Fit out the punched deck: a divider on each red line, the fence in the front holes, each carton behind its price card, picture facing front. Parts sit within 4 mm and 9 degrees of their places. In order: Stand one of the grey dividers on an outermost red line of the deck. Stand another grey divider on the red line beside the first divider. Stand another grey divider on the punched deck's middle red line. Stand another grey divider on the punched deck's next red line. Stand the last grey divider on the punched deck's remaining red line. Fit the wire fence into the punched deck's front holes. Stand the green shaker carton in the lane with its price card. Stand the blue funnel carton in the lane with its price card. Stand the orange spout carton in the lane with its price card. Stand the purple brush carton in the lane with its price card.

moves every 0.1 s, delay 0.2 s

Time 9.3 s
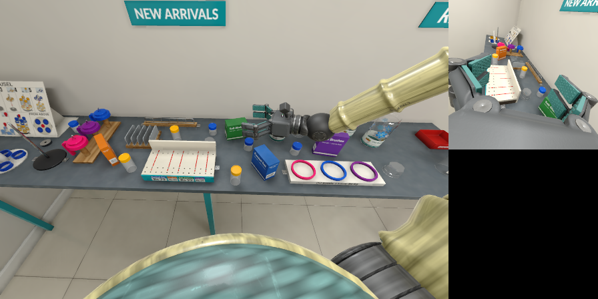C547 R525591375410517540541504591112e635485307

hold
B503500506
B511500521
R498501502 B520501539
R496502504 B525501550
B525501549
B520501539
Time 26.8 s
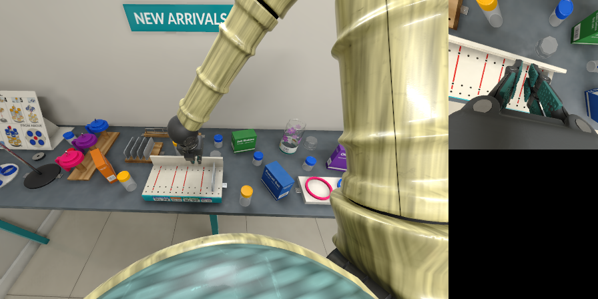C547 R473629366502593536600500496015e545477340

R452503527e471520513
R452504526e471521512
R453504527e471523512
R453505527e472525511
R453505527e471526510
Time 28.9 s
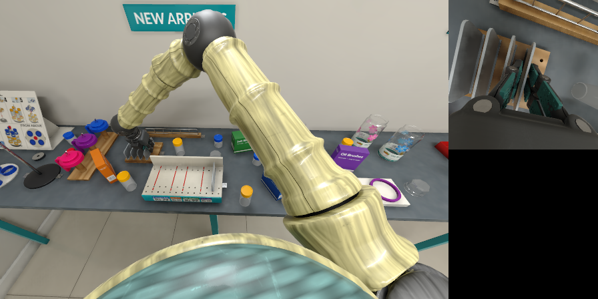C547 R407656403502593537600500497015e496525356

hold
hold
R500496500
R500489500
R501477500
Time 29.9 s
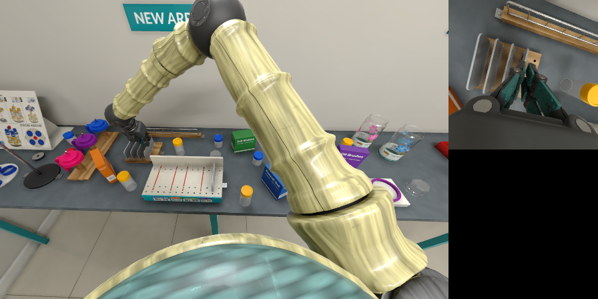C547 R409641402501593537600500497004e502515355

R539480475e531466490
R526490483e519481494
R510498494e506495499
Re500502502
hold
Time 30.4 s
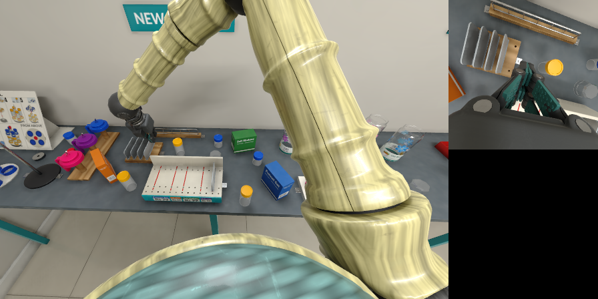C547 R424627392501593537600500497000e516497350

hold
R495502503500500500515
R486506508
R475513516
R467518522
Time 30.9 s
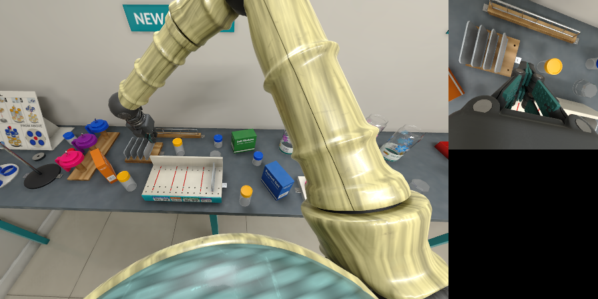C547 R425627392502593537600500497000e515498351

R467528521e471537510
R472537518e472540510
R484545511e477536507
R494545504e482529505
R499534500e489519503
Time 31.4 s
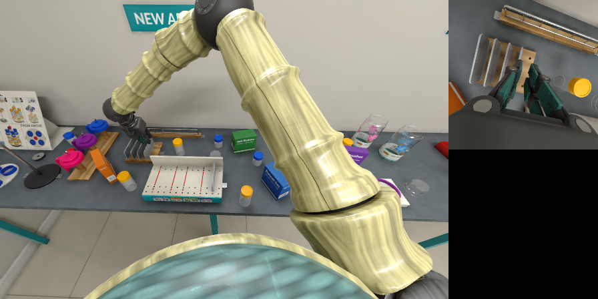C547 R409640402502593536600499496015e502515355

R500520499e493512502
R500509499e497506501
Re499501500
hold
R500500500
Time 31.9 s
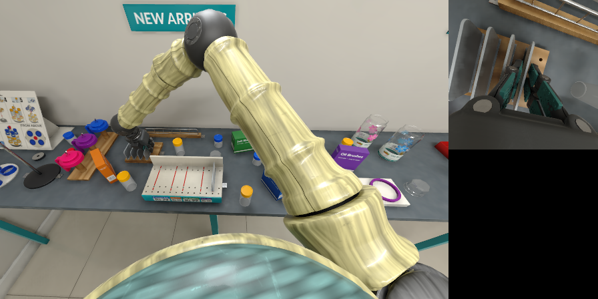C547 R408655403502593537600499497015e497525357

R500500500500500500485
hold
hold
hold
R500499500
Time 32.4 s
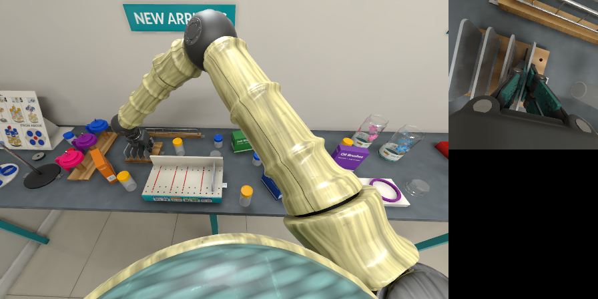C547 R408656403502593537600500497004e497525357

R500493500
R501484500
R502470498e510482497
R505459496e515474496
R513454491e521466493
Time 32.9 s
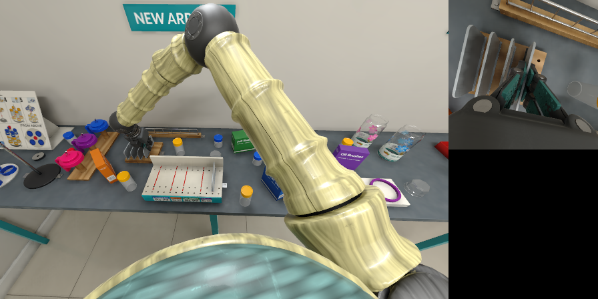C547 R408652403502593537600500497003e497523356

R522457485e526463492
R531465479e530463491
R537474475e531464490
R541484472e530467489
R544489472e530470489
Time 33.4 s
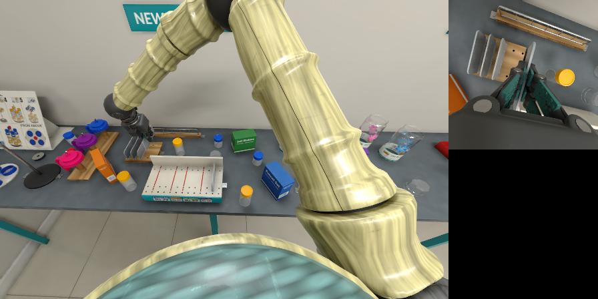C547 R419629395501593537600500497003e510504352

R545491471e530472489
R545491470e529473487
R544492470e529475487
R545493471e529477486
R545495471e528479486
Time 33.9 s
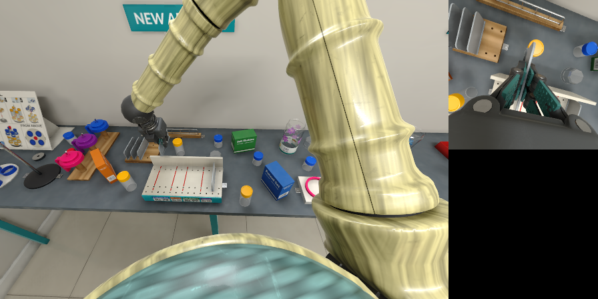C547 R440623381501593537600500497003e526487345

R545498470e527482487
R545504470e523485488
R544511471e518490491
R540521474e509497498
R534531478e499505506
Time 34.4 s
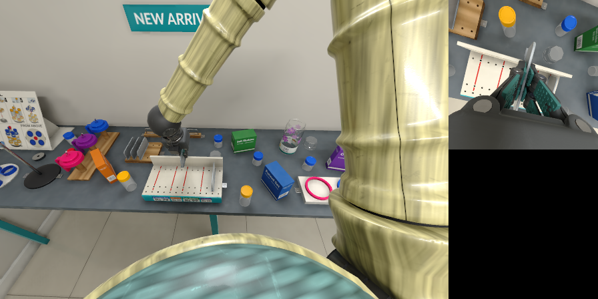C547 R464621366501593537600500497003e541475337

R523539485e488516515
R513541491e483524522
R505533496499500499500e485523520
R501521499
R501509499
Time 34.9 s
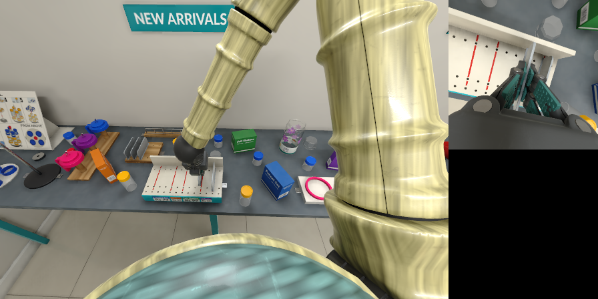C547 R481640355502593537600499497003e540480342

R500502499
hold
R500500500
R500500500
R500501500
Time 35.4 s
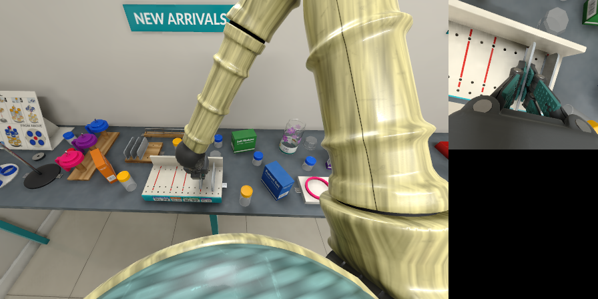C547 R481644355502593536600499497003e537485346

R499503500501501500500
R499505500
R499505500
R500505500
R500504500
R500504500
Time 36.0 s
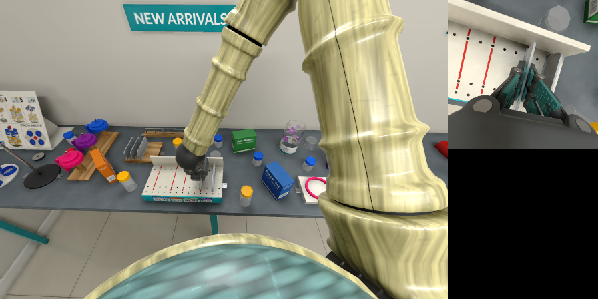C547 R480646355502593537600499496003e535486347

R500504500
hold
R500501499
hold
hold
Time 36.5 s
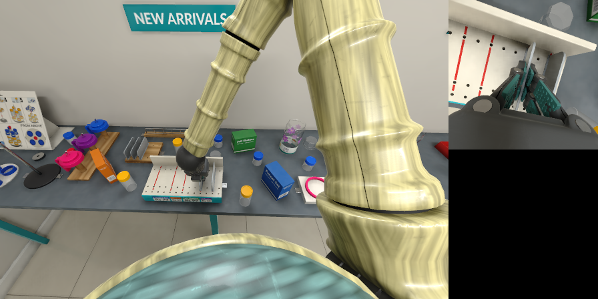C547 R480648355502593537600499496003e534488348

R500500500500500500510
R500500500500500500509
hold
hold
R500499500
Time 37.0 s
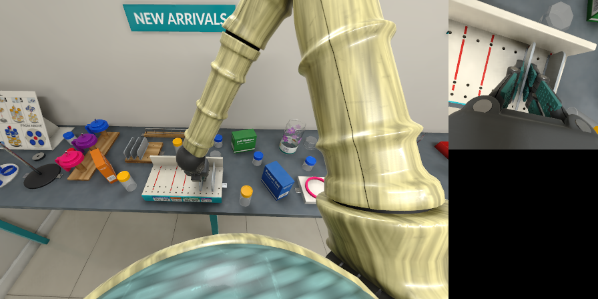C547 R480648355502593537600499496011e534488348

R500493500
R500485499
R500473499e513479483
R498465501e517474478
R490467505e511478480
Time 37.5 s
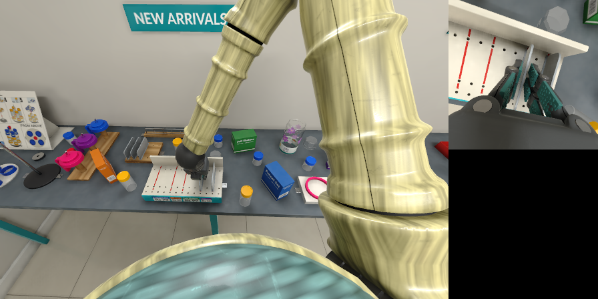C547 R481645355502593537600499496015e535485346

R480474511e502487487
R468484519e491498496
R458491525e482507503
R455496527e477513508
R454499527e476516511
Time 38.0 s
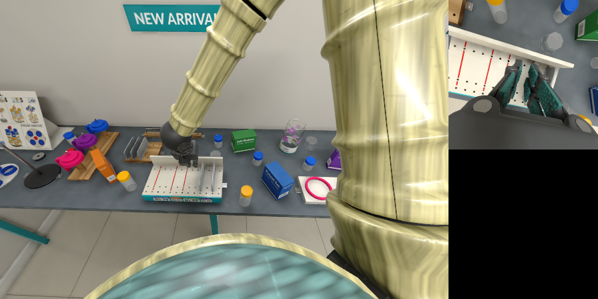C547 R470630361502593537600499496015e539476338

R454501527501499501500e475519512
R454503527e475521512
R454504527e474522512
R455505527e473524512
R454505527e473525511
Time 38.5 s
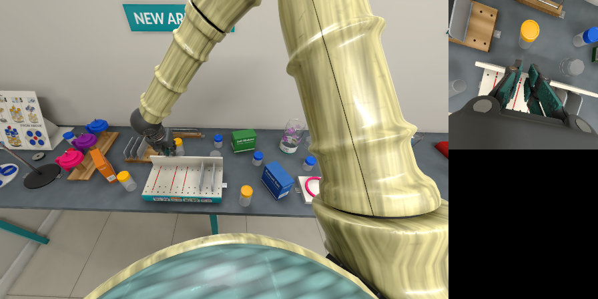C547 R445630376502593537600499496015e526486344

R454505527e473527510
R454505527e473528509
R454506528e472530508
R455508527e471532507
R457512526e471534507
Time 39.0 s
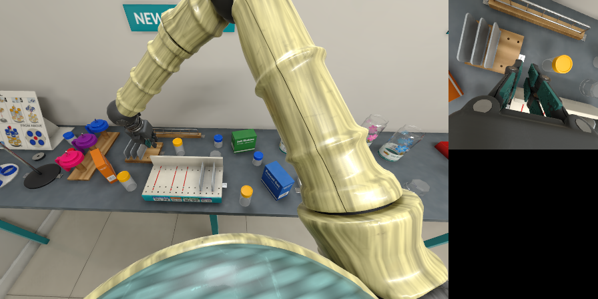C547 R420633391502593536600499496015e511500350

R463521523502500501500e472536506
R471530518
R483537510
R494539504
R500531500e493519504
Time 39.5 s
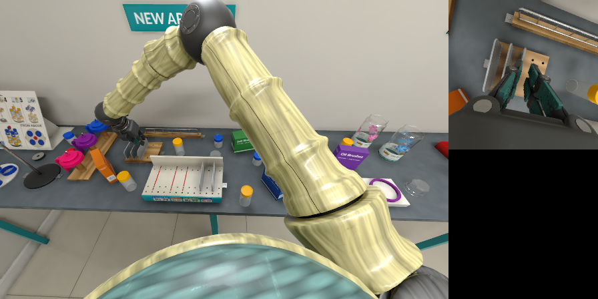C547 R400644403502593537600499496015e496520354

R501520500e497512503
R501509500
hold
hold
hold
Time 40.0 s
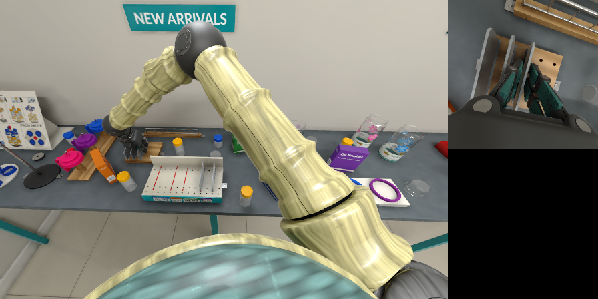C547 R400656403502593538600500496015e491529355

R500500500500500500485
hold
hold
hold
R500499500
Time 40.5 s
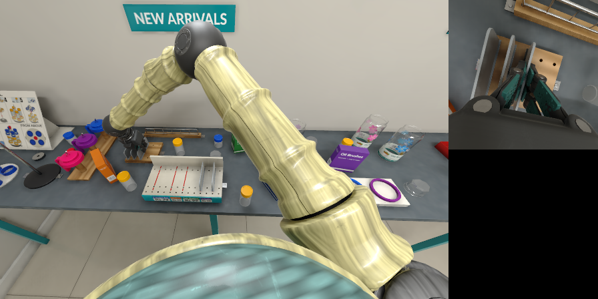C547 R400656403502592538600500496003e491529355

R500493500
R501484499
R504470497
R508459493e517471496
R517456487e523464495
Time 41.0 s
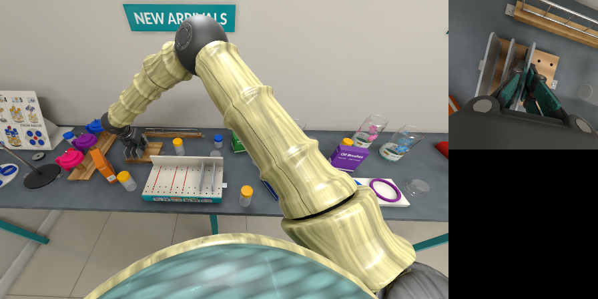C547 R400652403501592538600500496003e492527354

R526461481e527460493
R533467475e529458491
R537473471e530460490
R540479470499500499500e530463489
R541483469e529467488
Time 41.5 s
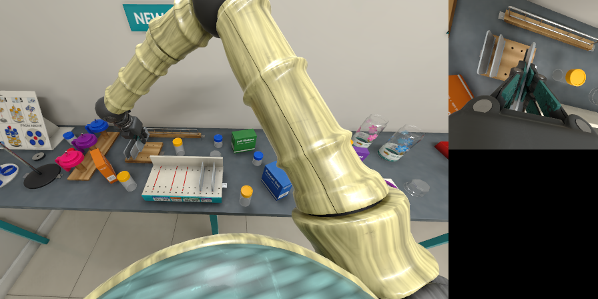C547 R412630393501592539600500497003e504506351

R542487468e528469487
R542489468e527471486
R543492468e526474486
R544496467e525476486
R544502467e521480487
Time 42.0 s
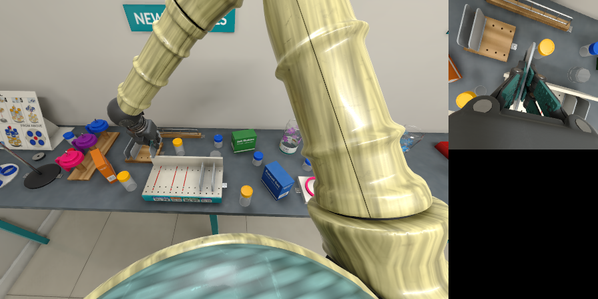C547 R435622376501592538600500497003e520487343

R542509468e515485489
R538521471e505493493
R533531476e494501499
R522540483e483512507
R512543490e477520513
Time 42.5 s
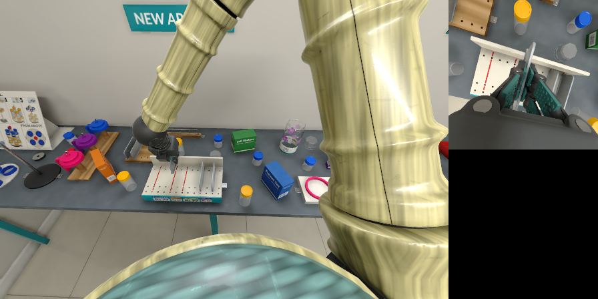C547 R457627360501592538600500497003e529477337

R505535495e480520513
R501521499e488514509
R500509500
hold
hold
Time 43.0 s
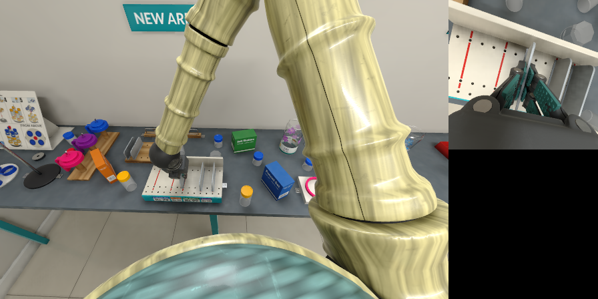C547 R462644356502593538600499496003e520485341

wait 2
R500500500
R500502500
R500504500
R500505500499500501500
R500504500
R500504500500500500500
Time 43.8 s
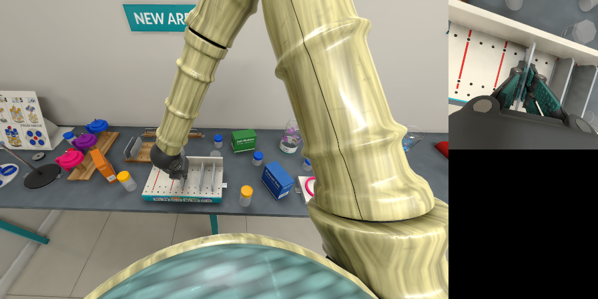C547 R462645356502593538600500497003e519486342

R500504500
R500504500
R500503500
hold
hold
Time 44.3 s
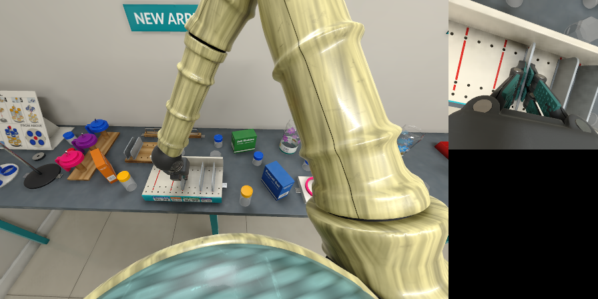C547 R462648356501593537600500497003e518488344

R500501500500500500510
R500501500500500500509
hold
hold
R500495499
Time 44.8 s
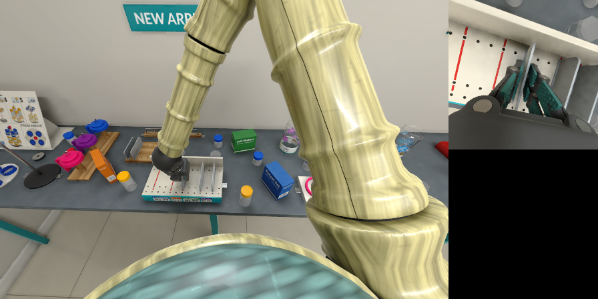C547 R462648356501593538600500497015e518489344

R500488499
R500478500e513485491
R500467500e520479487
R495465504e519479486
R485470509e511487491
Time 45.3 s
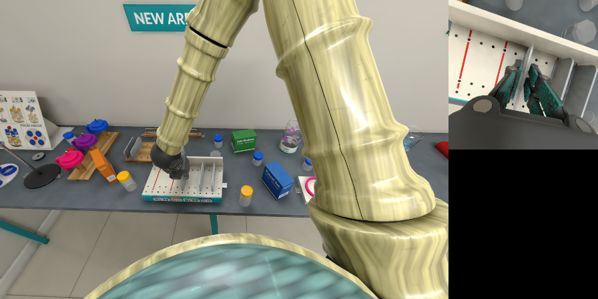C547 R462643356501593538600500497015e521485341

R472480518e501499499
R462489525e490509506
R456495529e483517511
R455498530e480520512
R455501530e477523512
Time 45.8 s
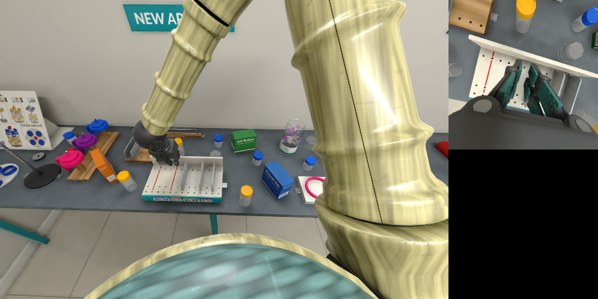C547 R451630363501593537600500496015e524481339

R455504530e475525512
R454505530e474527512
R455506530e474529511
R455507530502499500500e473531510
R456509530e472533509
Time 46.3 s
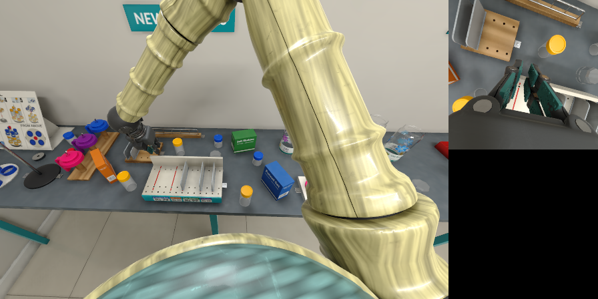C547 R426631380502593537600499496015e512494346

R456511530e471535508
R456513529501500501500e470538507
R459518527e471539505
R466524523e473539504
R477530516e478536504
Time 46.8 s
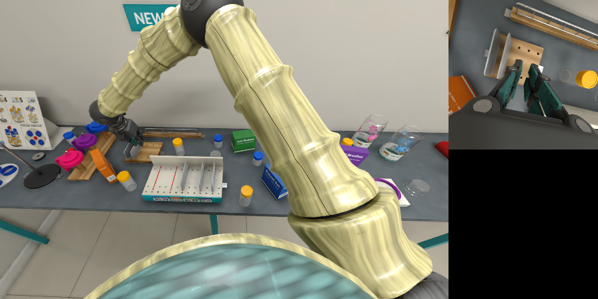C547 R402636396502593537600499497015e497513351

R489535508e484529503
R497533502e489521502
R500525499e493514501
R501514500e497508501
R501506500
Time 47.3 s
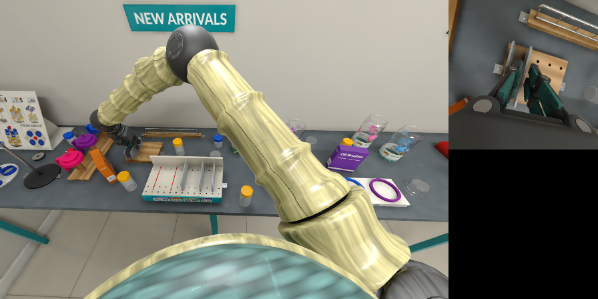C547 R391652403502593538600499497015e486531353

hold
hold
R500499500500500500485
hold
hold
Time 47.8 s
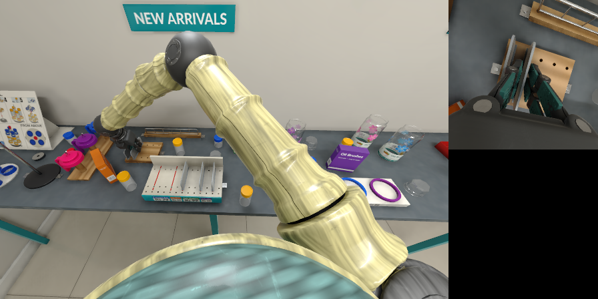C547 R391655403502592538600500497015e485533353

hold
R500499499
R500494499
R501486499
R505476496
